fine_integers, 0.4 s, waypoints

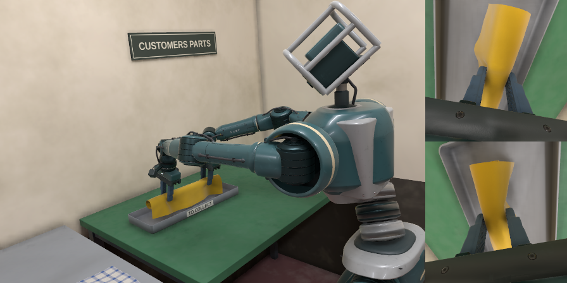R 663 -71 82, 24 -1 -97, -97 7 -24, 30. L 678 140 83, 23 -1 -97, 97 -6 23, 30. Base. Camera -366 935 571, 68 -70 -22, -73 -67 -10
66263,-7051,8211,-20237,21652,-2601,2975,67788,13985,8263,21582,20326,2488,2980,0,0,0

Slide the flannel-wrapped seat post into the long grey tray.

66610,-6987,8202,-20191,21632,-2686,35,68147,14076,8233,21525,20324,2581,1995,-1,8,0
